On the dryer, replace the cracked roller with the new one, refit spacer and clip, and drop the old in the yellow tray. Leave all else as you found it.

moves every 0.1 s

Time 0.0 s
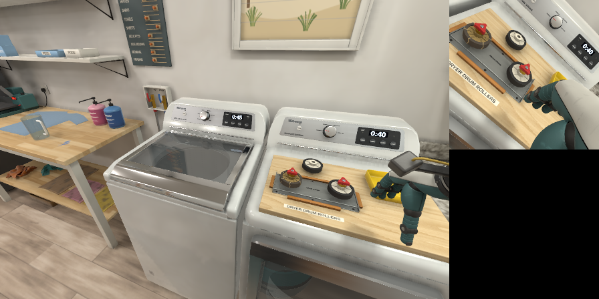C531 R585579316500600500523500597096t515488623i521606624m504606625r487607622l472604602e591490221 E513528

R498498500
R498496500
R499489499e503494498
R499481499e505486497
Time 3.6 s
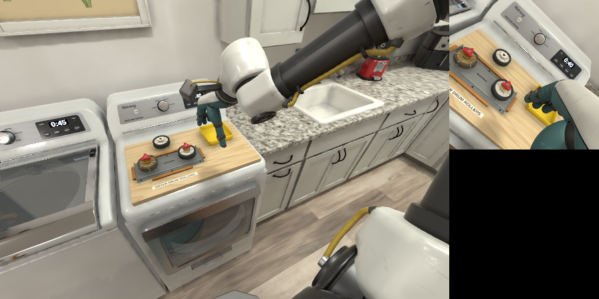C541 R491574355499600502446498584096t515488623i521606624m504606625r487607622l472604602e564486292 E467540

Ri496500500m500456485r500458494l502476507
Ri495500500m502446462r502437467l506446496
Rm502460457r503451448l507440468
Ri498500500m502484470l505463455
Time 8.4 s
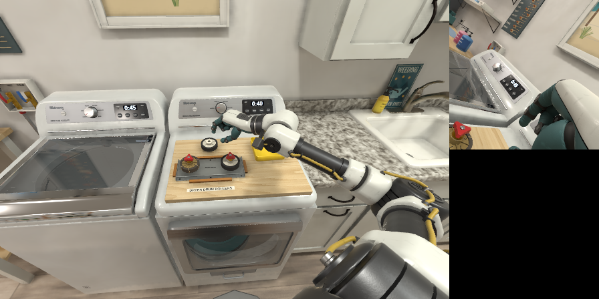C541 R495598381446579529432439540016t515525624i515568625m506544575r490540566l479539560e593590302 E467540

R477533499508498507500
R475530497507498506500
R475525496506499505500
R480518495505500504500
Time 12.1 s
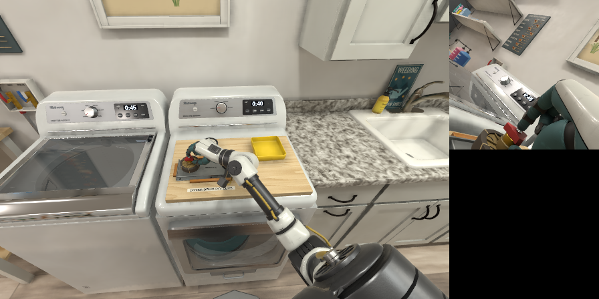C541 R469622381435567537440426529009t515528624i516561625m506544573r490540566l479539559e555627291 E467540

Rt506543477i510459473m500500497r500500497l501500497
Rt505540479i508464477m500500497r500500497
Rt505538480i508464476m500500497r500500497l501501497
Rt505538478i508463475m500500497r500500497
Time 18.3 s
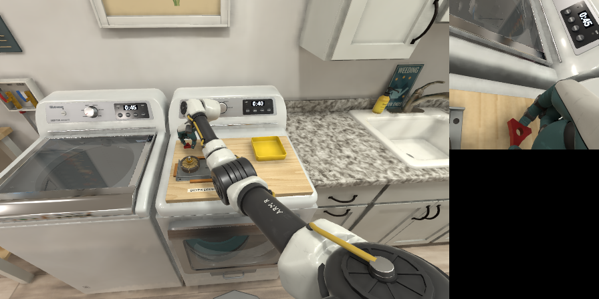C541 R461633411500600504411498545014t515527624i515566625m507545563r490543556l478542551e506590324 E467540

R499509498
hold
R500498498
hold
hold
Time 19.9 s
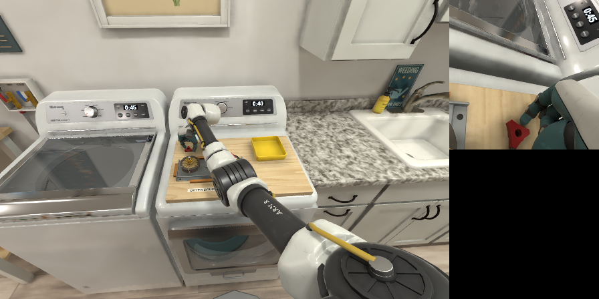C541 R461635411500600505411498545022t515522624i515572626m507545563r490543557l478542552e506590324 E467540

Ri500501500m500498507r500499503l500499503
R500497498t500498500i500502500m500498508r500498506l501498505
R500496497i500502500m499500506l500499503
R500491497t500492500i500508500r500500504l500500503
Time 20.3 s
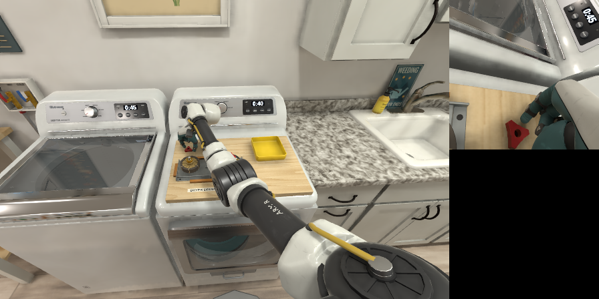C541 R461635410500600505411497545024t515520624i515574626m506544573r490541563l478539557e506591323 E467540

R500483497t500489500i500511500m500500502r500500502l500500502
R500472497r500500502
R500461497l501500501
R500457496r500500501l501500501
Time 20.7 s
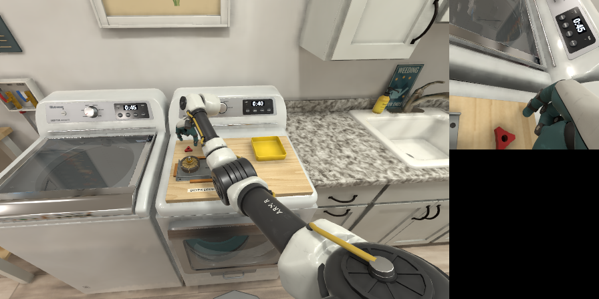C541 R461623410500600505411497545039t515510625i515584626m506543574r490541565l479539559e506590324 E467540

R500462496
R500474497
hold
R500495498
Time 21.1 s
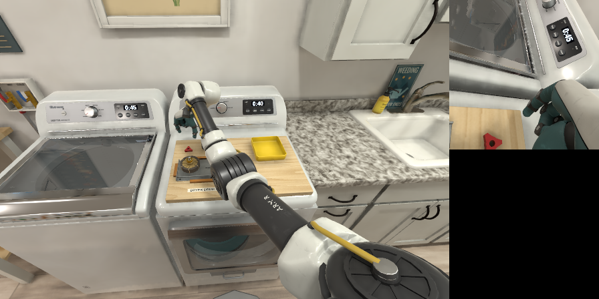C541 R461615410500600505411497545039t515509624i515584626m506543574r490541566l479539559e506587325 E467540

hold
hold
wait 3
Rt500496500i501505500m499500508
Rt500489500i504513500m498508528
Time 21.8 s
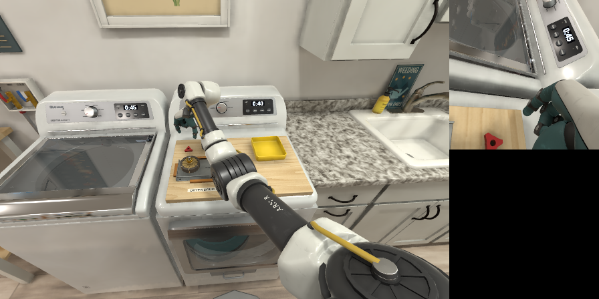C541 R461615410500600505411498545043t515507625i516588626m506543580r490541566l479539559e506587325 E467540

Rt500483499i506517499m499533545
Rt500483498i506513499m500557539
Ri505509499m500551521
Rm502531504
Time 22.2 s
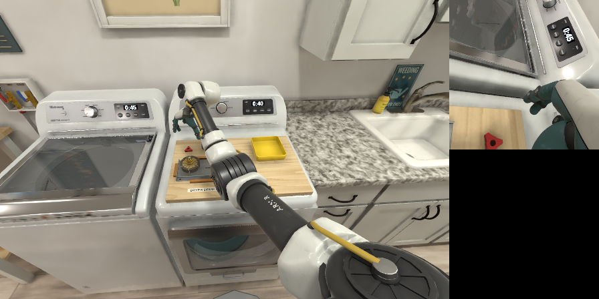C541 R461615410500600505411498545096t515489623i523606624m505599626r490541566l479539559e506587325 E467540

Rm501512500
Rm501504499
hold
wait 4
R501490492t500508501i500495500m500494500
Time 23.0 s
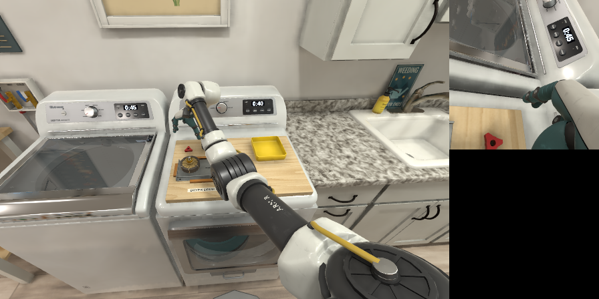C541 R461615410500600505411498545096t515488623i524604625m506606625r490541566l479539559e506587325 E467540

R502483483
R505485470500501500500t500506501i500497500m500494500
R507494459i500502499
R509502450500502500500i501504498m500498500
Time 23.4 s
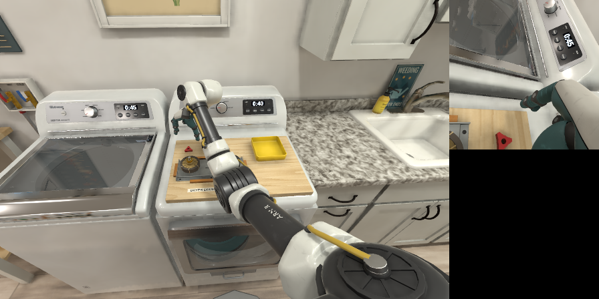C541 R463610399499600505411497546086t515496624i523595627m506599625r490541566l479539559e508597320 E467540

R510506445499502500500i501507498
R509518453499502500500i500501498
R505535471i500501498
R502544487i500500498
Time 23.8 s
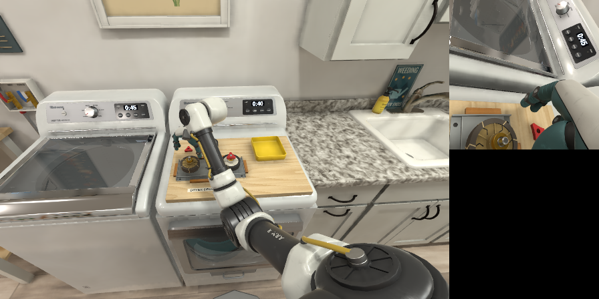C541 R466618383499600505413497548086t515496624i523596626m506598625r490541566l479539559e512614309 E467540

R500539496i500502499
R500526499t500504500i500499500m500498500
R499512499t500510501i500495501m500495500r500500499l500500499
R499502499t500504501i500497501m500498501r500499500l500500501
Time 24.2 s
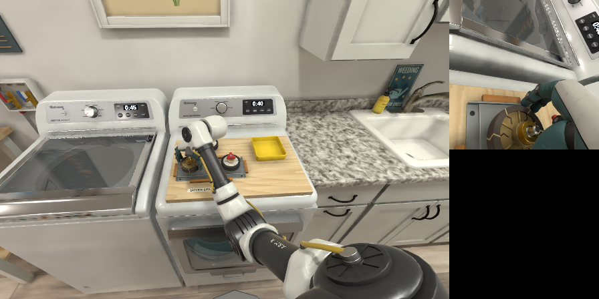C541 R466630382499600504412497548080t515500624i523595625m506596625r490541565l479539559e515618304 E467540

Rt500511501i500493501m500494501r500500499l500500499
Rt500498500i500499500m500499500r500500501l500500501
R500498499t500496499i500499499m500496499
Ri500499499m500496499
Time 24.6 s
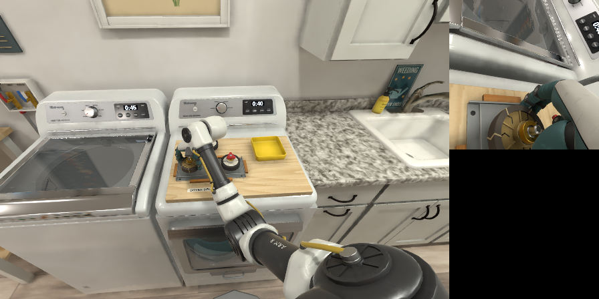C541 R466631382499600504412497548076t515501625i523592626m506592625r490540566l479539559e515618304 E467540

Ri500497500m500495500
Ri500495500m500495500
Ri500495500m500495500
Ri500501500m501500500
Rt500509501i500498500m500497500r500500499l500500499
Rt501517501i500494500m500493499r500500497l500500497
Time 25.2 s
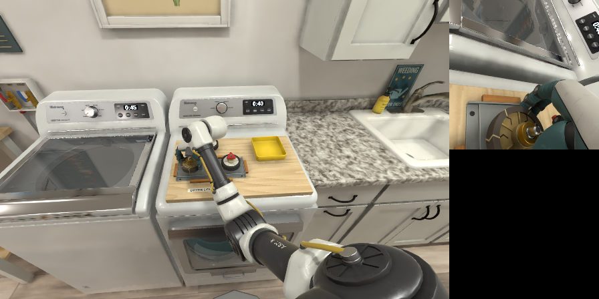C541 R467631382499600504412497548073t515500624i524588626m506587625r490540566l478539560e515618304 E467540

Rt501523500i499490500m500490499l501500497
Rt501520500m500489499r500500497
Rt501521500i499489500m500488499r500500497l501501498
Rt500520499m500488498l501501498
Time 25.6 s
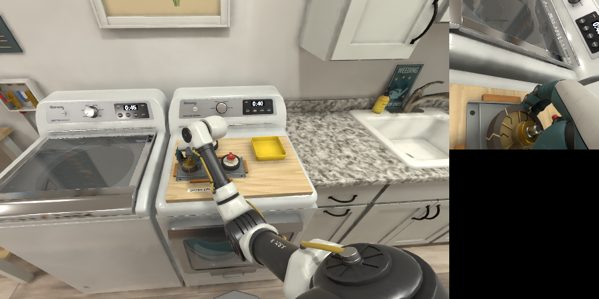C541 R467631382499600504412497548069t515503625i524587625m506587625r490540563l479539557e515618304 E467540

Rr500500497l500500498
Rt500521499l500500498
Rr500501497l500500498
hold
R500492498r500501498l500501498
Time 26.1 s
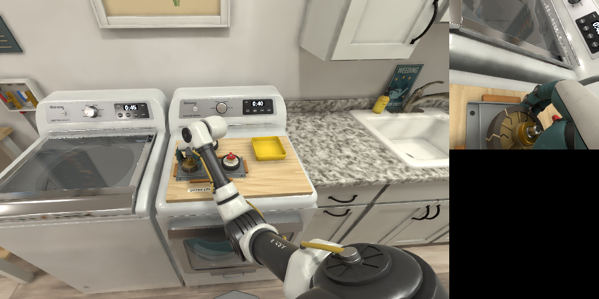C541 R466631382499600504412497548069t515503624i524587626m506586625r490541558l479540553e515618304 E467540

R500481497
R500470497r499501498
R500464497
R501463498
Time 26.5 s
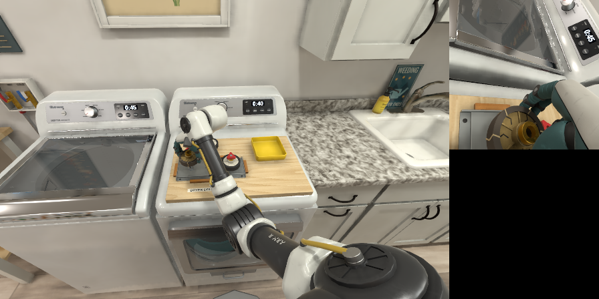C541 R467619381499600504412497548069t515503624i524587626m506586625r490542556l478541551e513615307 E467540

R504463500
R513470509500503500500
R527482521500506500500
R538493531500508500500
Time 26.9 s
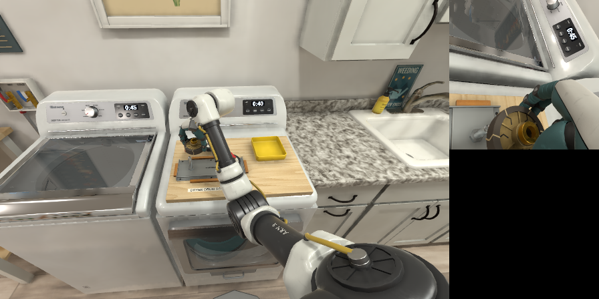C541 R474610387500600504415498553069t515503624i524587626m506586625r490542556l478541551e516610314 E467540

R543496535500509501500
R543496536500509501500
R543496535500509500500
R543496534500509500500
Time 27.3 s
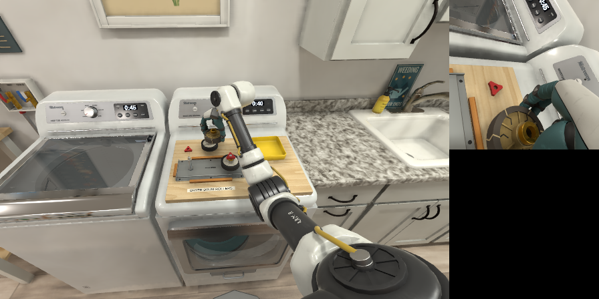C541 R492610402500600504423497563069t515503624i524587626m506586625r490542556l478541551e529604321 E467540

R543496535501510500500
R541505534501509500500
R535518529501508500500
R525533521501506500500
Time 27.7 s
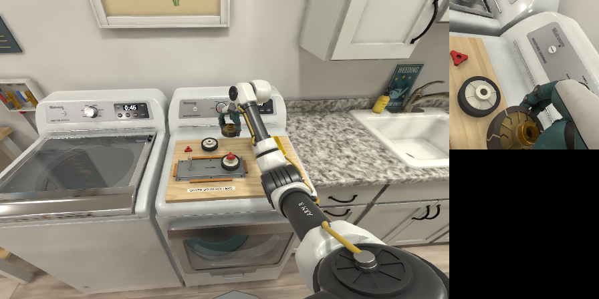C541 R507614416500600504431497572069t515503624i524587626m506586625r490542556l478541551e538598326 E467540

R512544511
R502545503
R498536499
R499521499
